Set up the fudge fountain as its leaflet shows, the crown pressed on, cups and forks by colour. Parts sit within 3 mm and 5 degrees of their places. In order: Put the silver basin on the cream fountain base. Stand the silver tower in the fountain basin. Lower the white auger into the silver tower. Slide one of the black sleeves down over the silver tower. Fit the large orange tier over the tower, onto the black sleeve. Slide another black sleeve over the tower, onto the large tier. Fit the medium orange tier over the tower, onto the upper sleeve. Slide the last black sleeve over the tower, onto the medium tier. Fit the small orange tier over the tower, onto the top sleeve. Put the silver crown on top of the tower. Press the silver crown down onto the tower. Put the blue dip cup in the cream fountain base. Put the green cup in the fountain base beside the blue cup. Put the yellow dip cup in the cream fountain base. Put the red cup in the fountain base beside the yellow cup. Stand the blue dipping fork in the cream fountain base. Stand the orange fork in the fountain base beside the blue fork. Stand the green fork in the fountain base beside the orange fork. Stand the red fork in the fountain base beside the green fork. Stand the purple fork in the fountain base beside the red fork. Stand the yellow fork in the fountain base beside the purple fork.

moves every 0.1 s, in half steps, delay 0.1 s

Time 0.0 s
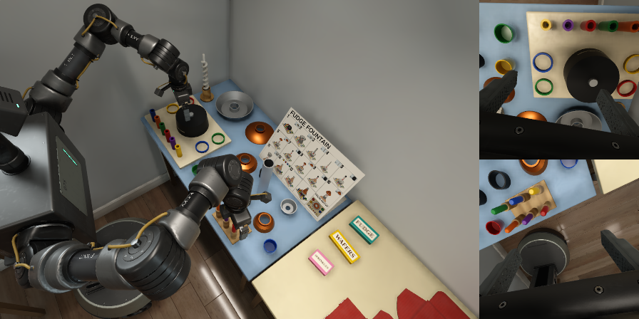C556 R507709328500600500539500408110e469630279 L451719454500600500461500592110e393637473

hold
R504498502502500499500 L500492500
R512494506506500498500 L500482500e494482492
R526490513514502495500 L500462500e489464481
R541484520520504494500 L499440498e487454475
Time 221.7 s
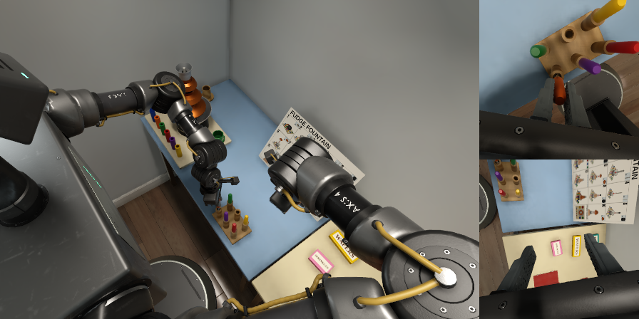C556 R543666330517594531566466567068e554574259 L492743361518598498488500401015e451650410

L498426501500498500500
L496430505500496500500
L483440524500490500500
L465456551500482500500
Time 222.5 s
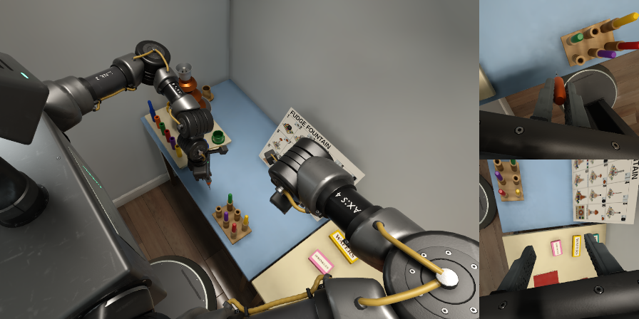C556 R543666330517594531566466567068e554574259 L479724380518598502510500401015e435636426

L432492598501470502500
L432494598501470502500
L433494597500470500500
L432496598500470500500
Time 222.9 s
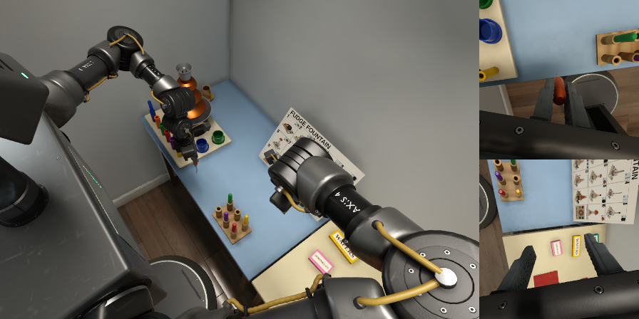C556 R543666330517594531566466567068e554574259 L465723400517598505531500405015e413632436

L430498599500470500500
L430500602500470500500
L431500601500470500500e398480507
L432502598501470502500
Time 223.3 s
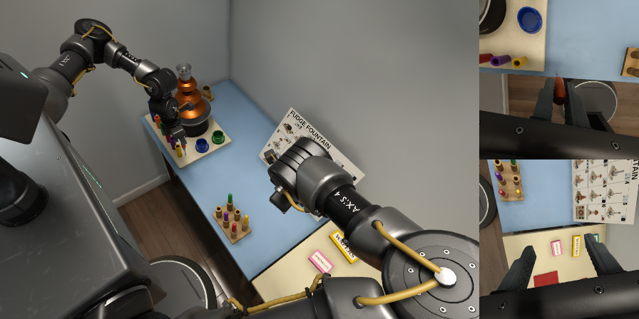C556 R542666330517594531566466567068e554574259 L451723420515598508550500413015e391629439

L432502598503468501500
L432504598502470499500
L431504601500470500500
L430506599500470500500
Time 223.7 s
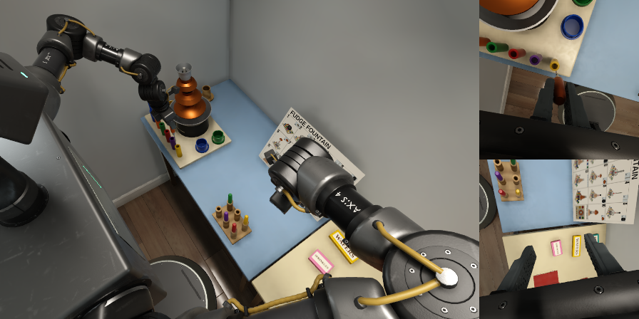C556 R543666330517594531566466567068e554574259 L438723440513598512567500426015e374627438

L430506599500468500500
L432508598502470499500
L433508600502470499500
L432512598501470502500e482496495
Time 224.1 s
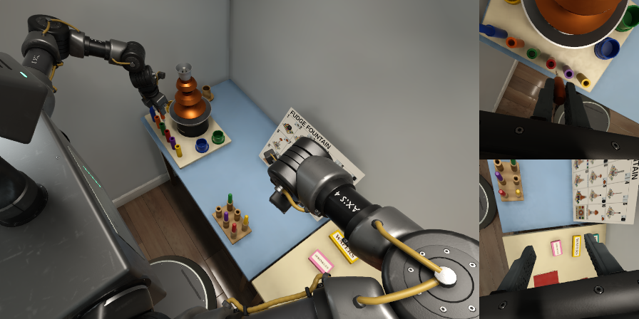C556 R543666330517594531566466567068e554574259 L424725461511598514582499442015e365627436

L436516593501470502500e497498499
L439518588501472502500
L451522570502478499500
L465526548502484499500
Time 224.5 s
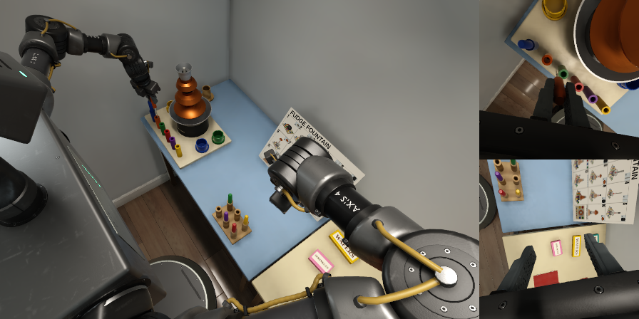C556 R543666330517594531566466567068e554574259 L411729478507599516591500459015e365628436

L482526527503490501500
L494522509
L501514502500498500500
hold
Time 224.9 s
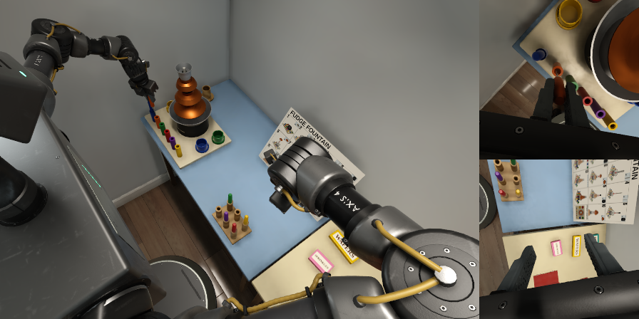C556 R543666330517594531566466567068e554574259 L409733482506598517593500463015e367630436

L500502500
hold
hold
L502504499498500501500
L504512499
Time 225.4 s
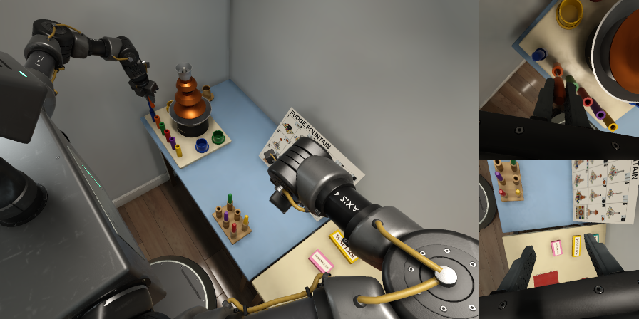C556 R542666330517594531566466567068e554574259 L409734482507598516593500463015e367631436

L504522499
L503532501
L500550500
L497564499
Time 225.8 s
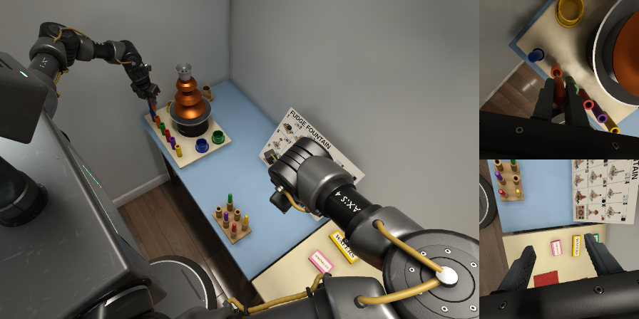C556 R543666330517594531566466567068e554574259 L410741482506599516593500463015e371634436

L499564498
L499554498
L500536500
L500522500
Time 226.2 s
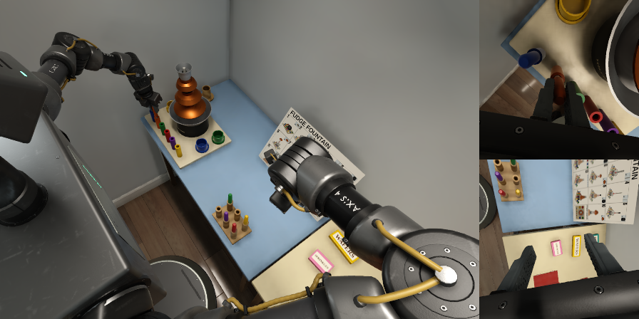C556 R543666330517594531566466567068e554574259 L410752482506599516593500463015e375641436

hold
L499502498
hold
hold
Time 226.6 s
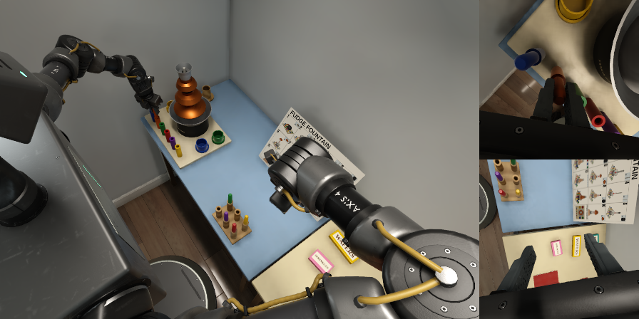C556 R542666330517594531566466567068e554574259 L410753482506599516593500463015e376642435

hold
L500500500498500501515
hold
hold
hold
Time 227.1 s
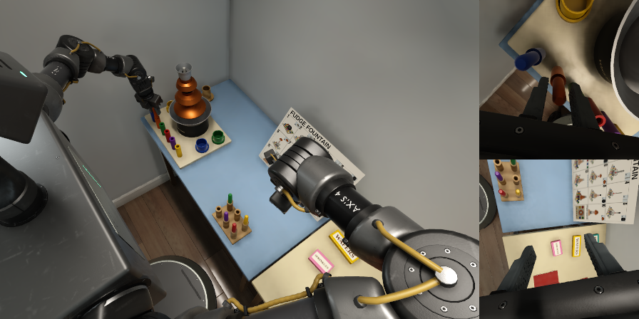C556 R543666330517594531566466567068e554574259 L410753482506599515593500463030e376642436

L502492499
L501480497
L499460496
L497442495500502500500
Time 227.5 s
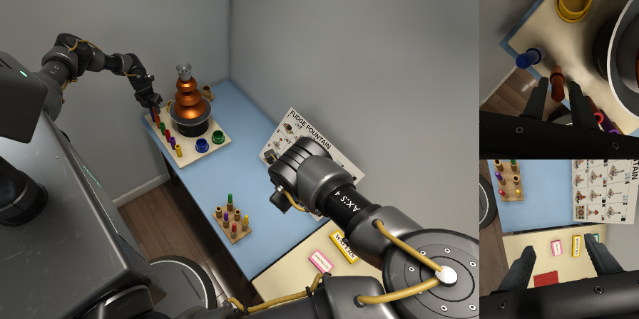C556 R543666330517594531566466567068e554574259 L410749481506599515593500463030e374640436

L509438484500506500508
L527450462500514500500
L548464440498522501500
L563474422497526502500e509480506
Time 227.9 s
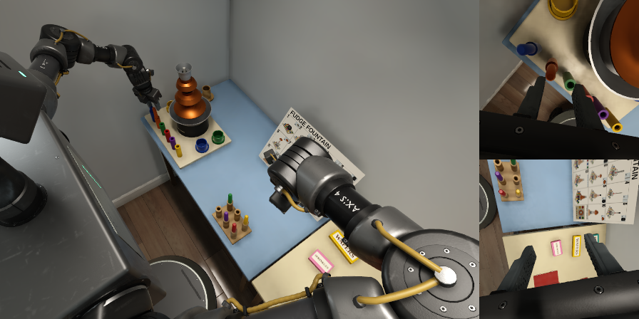C556 R542666330517594531566466567068e554574259 L414739474507599515589500455038e369633436

L570480415497528502500
L572484411498530501500
L574488410498530501500
L574492410498530501500
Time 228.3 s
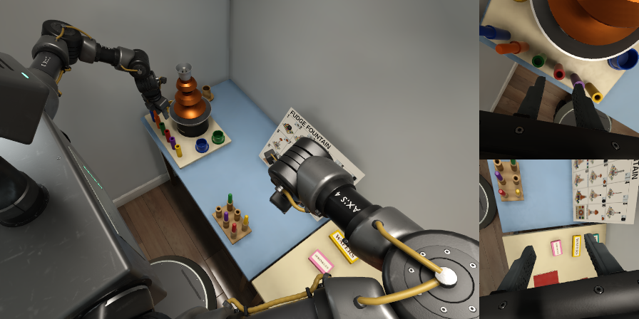C556 R543666330517594531566466567068e554574259 L429736457508599512578501438038e374632437

L574494410498528501500
L574496410497528499500
L574496410497530499500e566508503
L576498409497530499500e574506502
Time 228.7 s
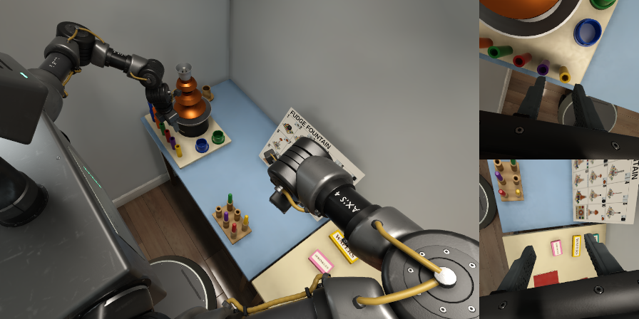C556 R543666330517594531566466567068e554574259 L444735439510599509564500423038e385634438

L576498409500530500500e582508499
L574500410500530500500e584512495
L576500409499530498500
L574500410497528499500
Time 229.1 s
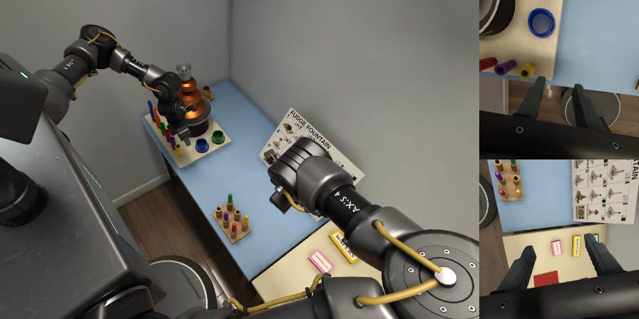C556 R543666330517594531566466567068e554574259 L459734421512599506547500412038e401636438

L574502410499528498500
L574504410499530498500
L574504410500530500500
L575504412502530499500e599508463
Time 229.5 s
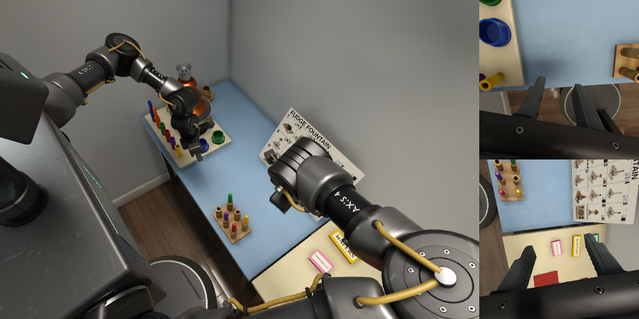C556 R543666330517594531566466567068e554574259 L474735402514599503528499404038e420639432

L575506412501530497500
L575510412501530497500
L574512410499528498500
L573512413501528497500
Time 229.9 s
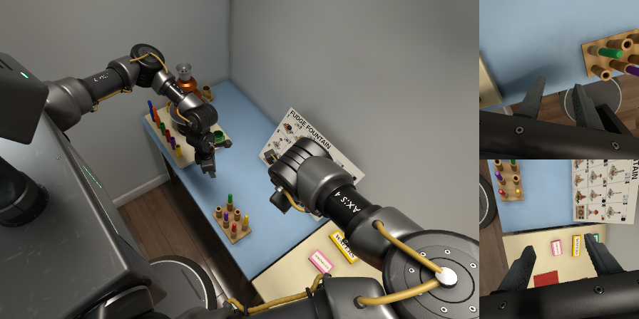C556 R543666330517594531566466567068e554574259 L489737384515599501507499400038e439642423

L566516420501526497500
L555518432501524497500
L540520453501518497500
L526518470501512497500
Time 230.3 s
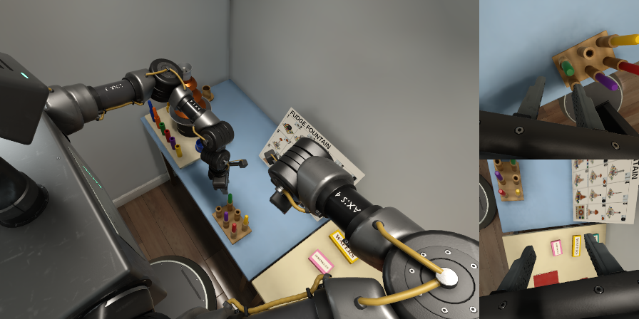C556 R543666330517594531566466567068e554574259 L501741370517599498490500400038e451646412

L511514488
L504506495
hold
hold
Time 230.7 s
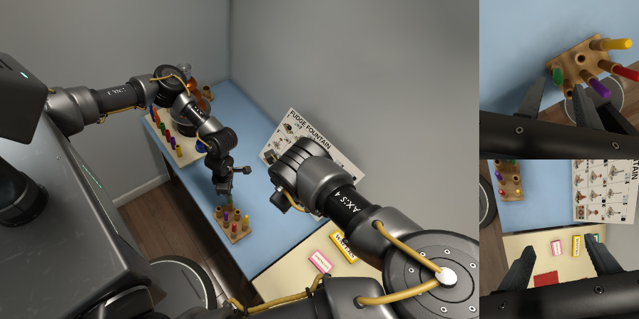C556 R543666330517594531566466567068e554574259 L502742369517599498488500401038e453647410

hold
L501514502
L504530502
L504548502
L506554501
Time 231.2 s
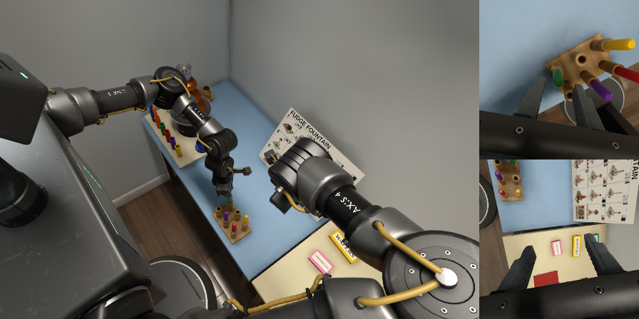C556 R543666330517594531566466567068e554574259 L503746369517598498488500401038e453651409

L504546499
L502532499
L500514500
hold
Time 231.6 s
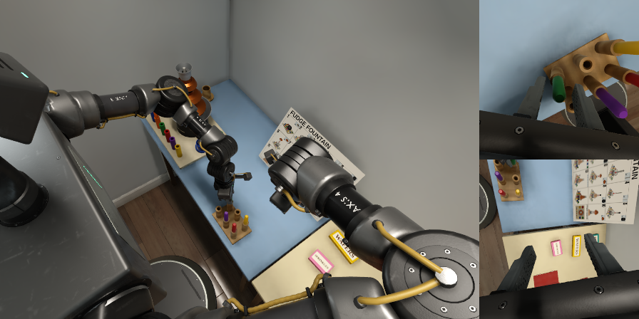C556 R543666330517594531566466567068e554574259 L504755369517599498488500401038e453655406

hold
L500500500500502500471
hold
L500500500500500500500
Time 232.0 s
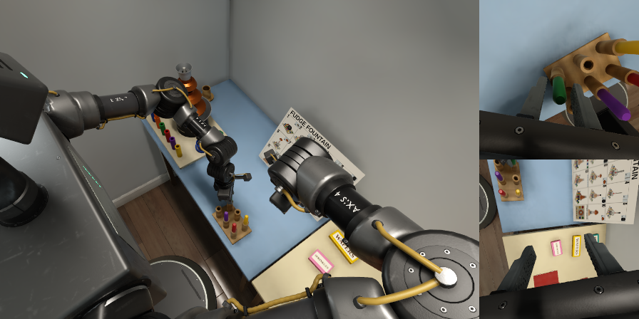C556 R543666330517594531566466567068e554574259 L504755369517599498488500401019e453655406

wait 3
L500498500500500500494
hold
hold
L499500498
hold
hold
L500500500
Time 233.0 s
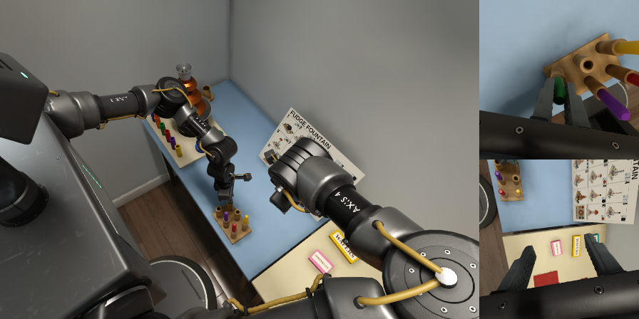C556 R543666330517594531566466567068e554574259 L504755369517599498488500401015e453655406

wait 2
L500486500
L500468500
L500446500e504460517
L498432501e506448520
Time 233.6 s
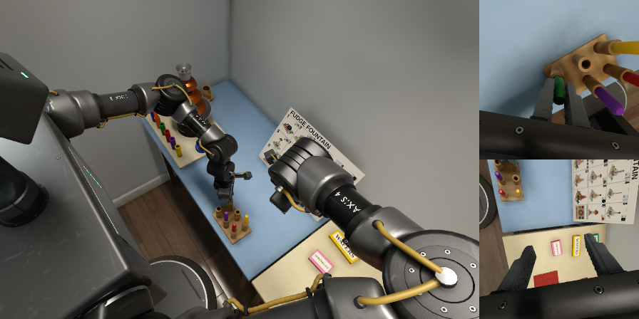C556 R543666330517594531566466567068e554574259 L504749369517598498488500401015e453651408

L500422500
L500422500
L498426504498498501500
L491432511500496500500
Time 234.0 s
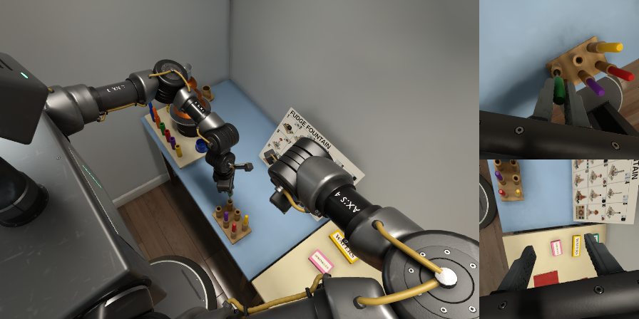C556 R543666330517594531566466567068e554574259 L504734369517598498488500401015e454641412

L471448535500488500500
L451462559500482500500
L432474581498476501500
L423480590500474500500
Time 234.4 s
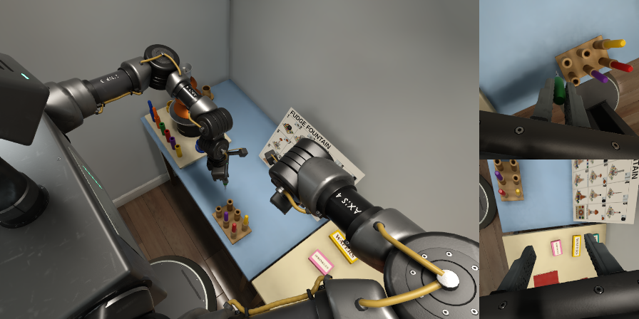C556 R543666330517594531566466567068e554574259 L495725379518598500500500400015e444635421

L421486593500474500500
L422490591500474500500
L423494590501474502500e403486546
L422496591501474502500e401482539
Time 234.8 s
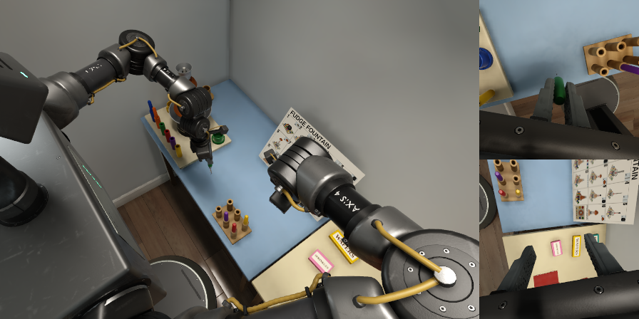C556 R542666330517594531566466567068e554574259 L479723398518598503518500402015e424632432

L422498591500474500500
L420498592500472500500
L423500592500472500500
L421500593500474500500
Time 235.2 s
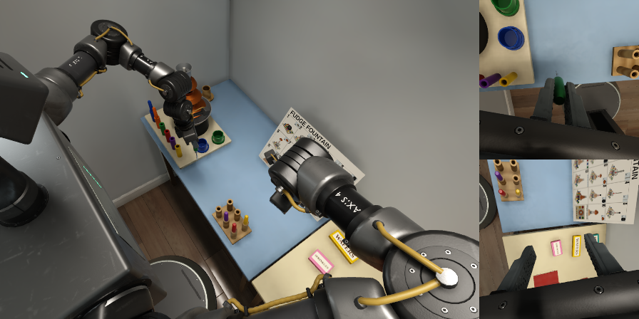C556 R543666330517594531566466567068e554574259 L464722416517598506536500407015e403630438

L422502591501474502500
L422504591501474502500
L423506590500474500500e414486499
L422506591500474500500
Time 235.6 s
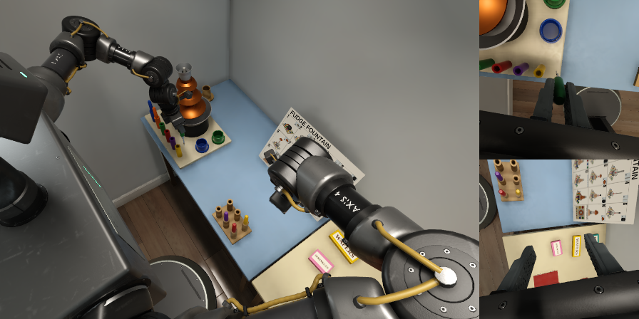C556 R543666330517594531566466567068e554574259 L448723435515599509553500415015e384628439

L420506592500472500500
L423508592500472500500
L423512592500474500500
L423516590501474502500
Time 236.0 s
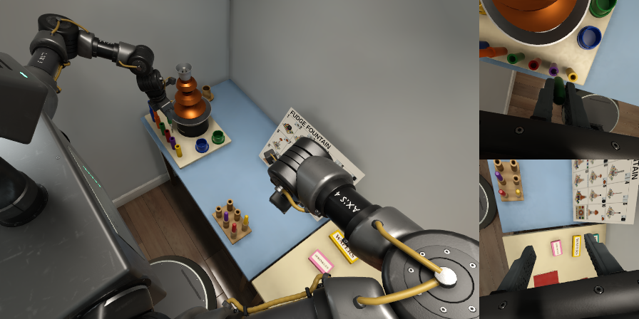C556 R542666330517594531566466567068e554574259 L432725454513599511568499426015e370627437

L430518582503476501500
L438520572502478499500
L453524555502482499500
L471526535500488500500
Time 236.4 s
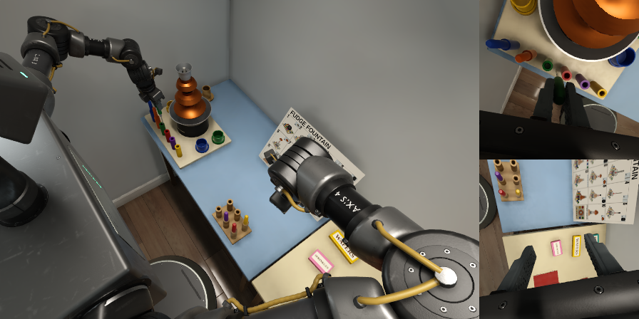C556 R542666330517594531566466567068e554574259 L419729468511598513578499438015e365629436

L485526517
L496520505
hold
hold
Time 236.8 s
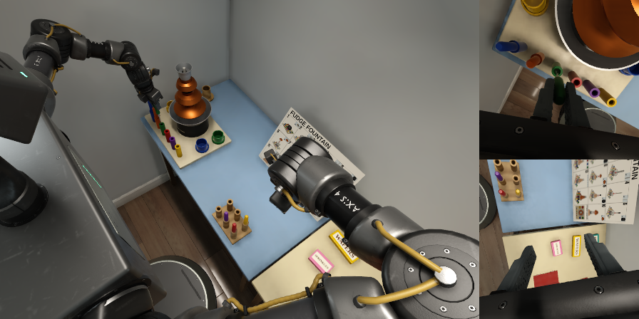C556 R543666330517594531566466567068e554574259 L417734471511599513580500440015e366630436

L499500498
hold
hold
L503504501
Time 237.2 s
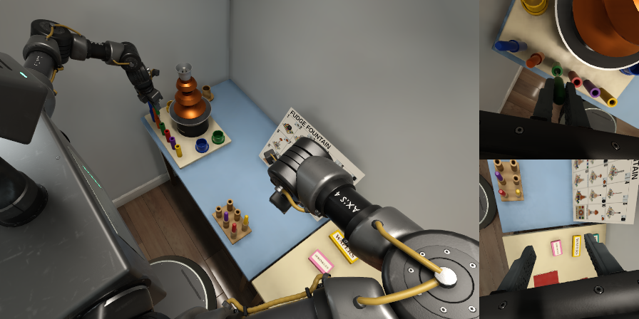C556 R542666330517594531566466567068e554574259 L417734471511599514580500440015e366631436

L503512501499500503500
L503524501
L500536500e522512504
L500554500
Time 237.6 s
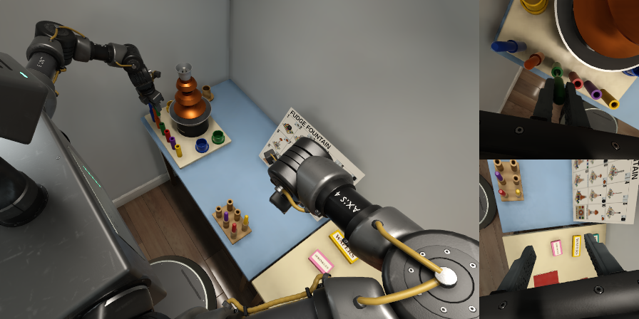C556 R543666330517594531566466567068e554574259 L418738471509599513580501440015e369632436

L500562500
L499562498
L500550500
L502534499
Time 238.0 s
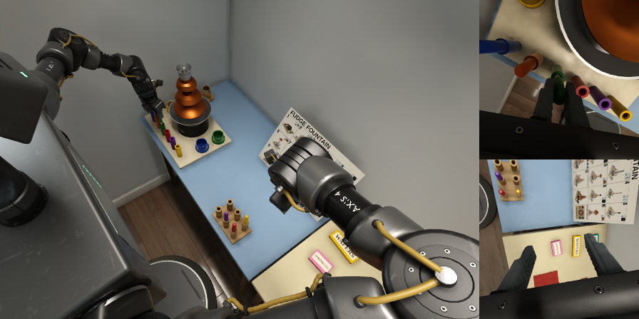C556 R543666330517594531566466567068e554574259 L418750471509599513580500440015e374639436

L499520498
hold
hold
L500500500
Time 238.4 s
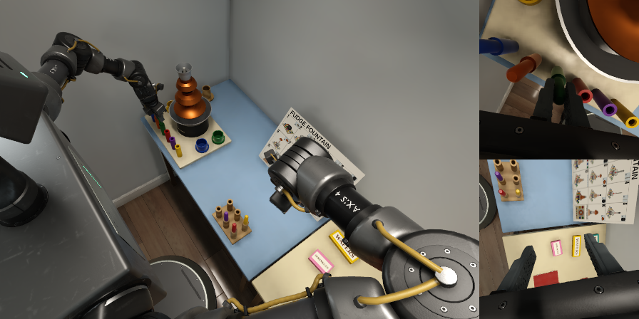C556 R543666330517594531566466567068e554574259 L418753471510599513580500440015e375640436

hold
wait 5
L500500500500500500516
hold
hold
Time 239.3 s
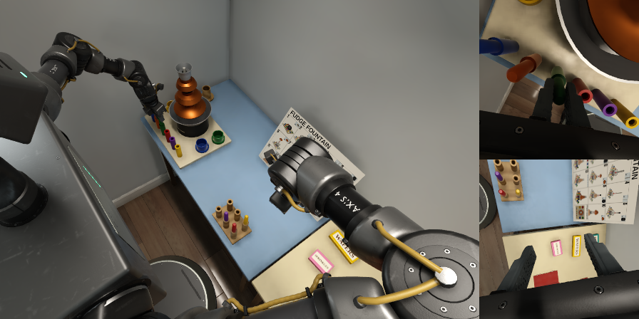C556 R543666330517594531566466567068e554574259 L418753471509599513580501440030e375641436

hold
L499494498
L499482498
L499464498
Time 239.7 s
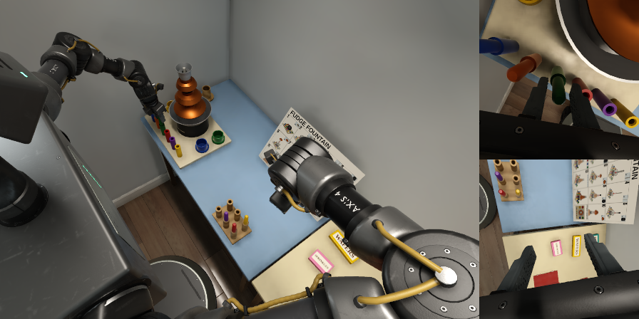C556 R543666330517594531566466567068e554574259 L418752471509599513580501440031e374640436

L499446496
L505438487500504500507
L521446464498514501500
L538462439499522503500
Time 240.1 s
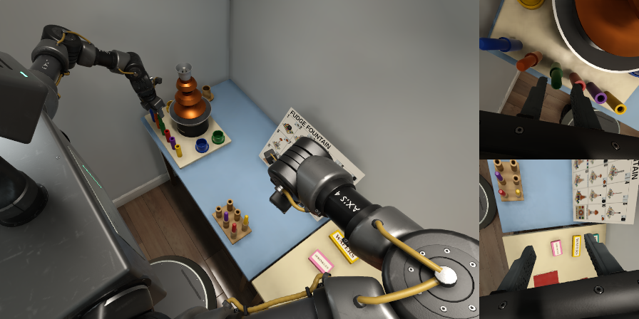C556 R542666330517594531566466567068e554574259 L419741467510599513577501437038e369634436

L554474419498528504500
L563480408497530502500
L565486404497532502500
L567490403498532501500e547498509
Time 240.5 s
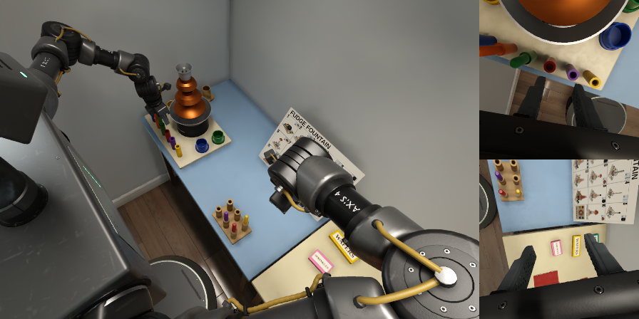C556 R543666330517594531566466567068e554574259 L431736450510599510563501422038e373633437

L567492403498532501500
L565492404497534502500
L565494404497534502500
L568496405498532501500
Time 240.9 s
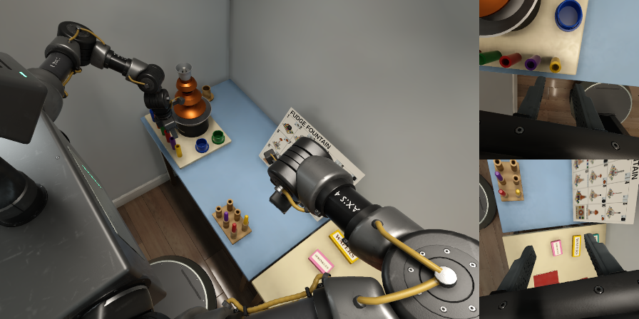C556 R542666330517594531566466567068e554574259 L444735430511599506543501410038e386634438

L567498403498532501500
L568498402498532501500
L567498403498532501500e597510489
L567500403497532499500e600510482
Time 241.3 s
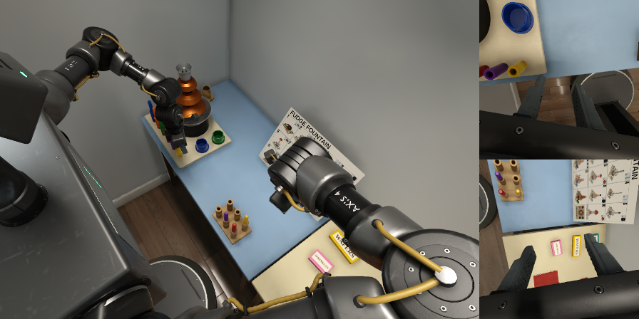C556 R542666330517594531566466567068e554574259 L458734410511599503521500402038e404637437

L565500404499532498500
L565500401499534498500
L567502403499534498500
L566502406499532498500
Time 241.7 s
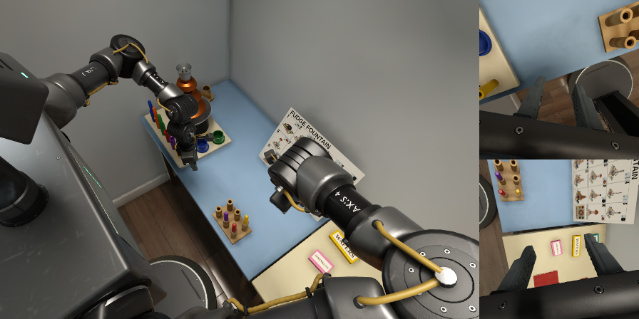C556 R543666330517594531566466567068e554574259 L471735391512599499498500400038e424640431

L567504403499532498500
L567504403499532498500
L565506404499532498500e592510439
L567508403499532498500e588508434
